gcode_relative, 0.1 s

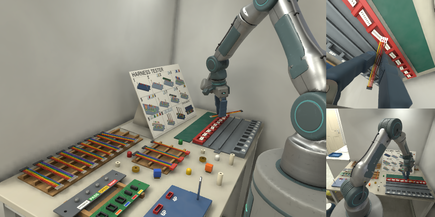R 375 -418 80, -18 -13 -98, 54 -84 2, 13. Base. Camera 165 756 466, 38 -87 -31, -90 -42 8

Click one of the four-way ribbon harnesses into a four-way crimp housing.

G91 G1 X-10.1 Y-24.4 Z-1.7 A-0.3 B0.5 C-6.6 S8.1
